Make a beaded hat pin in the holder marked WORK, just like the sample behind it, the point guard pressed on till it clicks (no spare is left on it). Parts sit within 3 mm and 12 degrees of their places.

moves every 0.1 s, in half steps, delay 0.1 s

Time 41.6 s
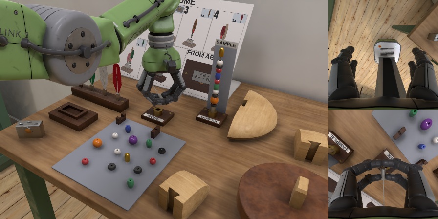C532 R501589400503600492404501472000t518493629i518504630m482511630r482488630e464531336 L371570367500600500600500505126t518574647i518426647m482426647r482574647e348533298

R482498476502536501500
R482498476502536501500
R483498478502536501500
R482498483502536501500
R481498485502536501500
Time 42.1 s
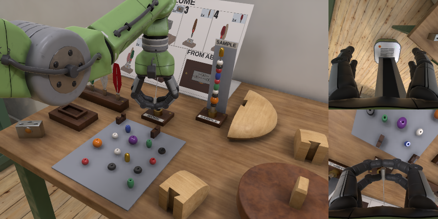C532 R496589394500600494400501507000t518493629i518504630m482511630r482488630e461535330 L371570367500600500600500505126t518574647i518426647m482426647r482574647e348533298

R481500485503536499500
R481500485503538499500
R482498487502538501500
R482498487500536500500
R483498490500536500500
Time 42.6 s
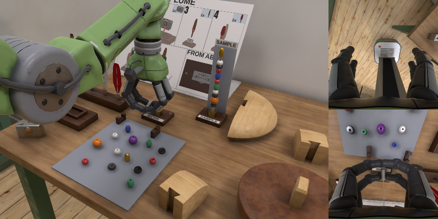C532 R492589390498600496409500541000t518493629i518504630m482511630r482488630e458538325 L371570367500600500600500505126t518574647i518426647m482426647r482574647e348533298

R484500491500536500500
R483500493502536501500
R482500494502536501500
R484498495500538500500
R485498494499538502500
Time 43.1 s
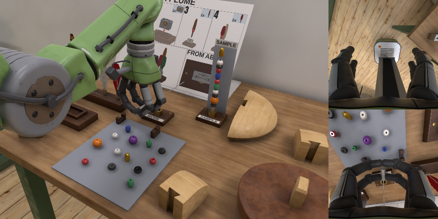C532 R487589389497600498428500569000t518493629i518504630m482511630r482488630e456541322 L371570367500600500600500505126t518574647i518426647m482426647r482574647e348533298

R486500496499536502500
R487500499499536502500
R487498499500536500500
R487498499501536503500
R488500500501536503500
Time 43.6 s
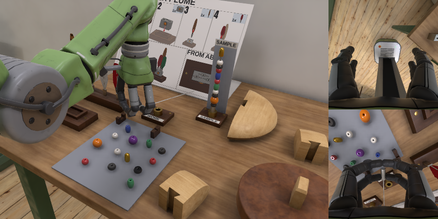C532 R484590388495600498453500588000t518493629i518504630m482511630r482488630e455543321 L371570367500600500600500505126t518574647i518426647m482426647r482574647e348533298

R488500500499538502500
R487498502499536502500
R487500502501536503500
R489500503501536503500
R489500503500536504500
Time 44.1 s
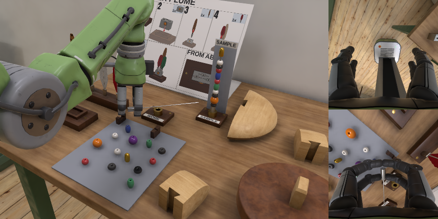C532 R481590389493600500489499599000t518493629i518505630m482511630r482488630e455545321 L371570367500600500600500505126t518574647i518426647m482426647r482574647e348533298

R488498505501536505500
R488498505502538504500
R488500505501538503500
R490502506500536504500
R490504506501534505500
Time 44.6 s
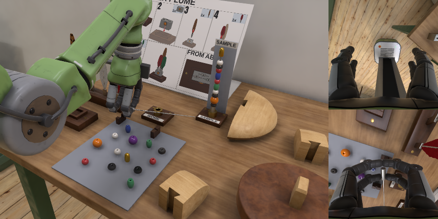C532 R478590391490599503524499597000t518493629i518504630m482511630r482488630e454547320 L371570367500600500600500505126t518574647i518426647m482426647r482574647e348533298

R493506505502534504500
R494512503501530503500
R495516501501520503500
R497512501502510501500
hold
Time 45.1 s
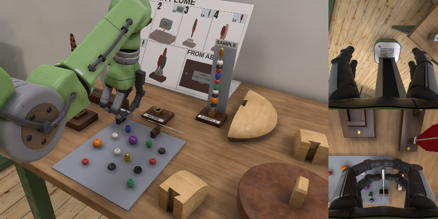C532 R476593393488599507550500587000t518493629i518504630m482511630r482488630e454549320 L371570367500600500600500505126t518574647i518426647m482426647r482574647e348533298

hold
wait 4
R501500498
hold
R499498497
hold
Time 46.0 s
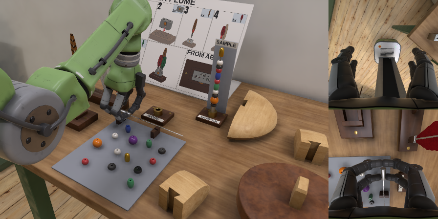C532 R476594393488599508551500586000t518493629i518504630m482511630r482488630e454549319 L371570367500600500600500505126t518574647i518426647m482426647r482574647e348533298

hold
R497504501499500497500
R495512501
R496512500
R498510499
R498508499
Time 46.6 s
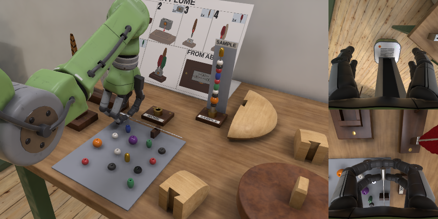C532 R476596393489599507551500586000t518493629i518504630m482511630r482488630e453550319 L371570367500600500600500505126t518574647i518426647m482426647r482574647e348533298

R498508499
Rt500500499i500499498m500497497r500503498
R499500497t500494501i500507500m500502499r500498500
Rt500490501i500513501m500506500r500494500
R499498497498500499500t500491501m500507501r500494501
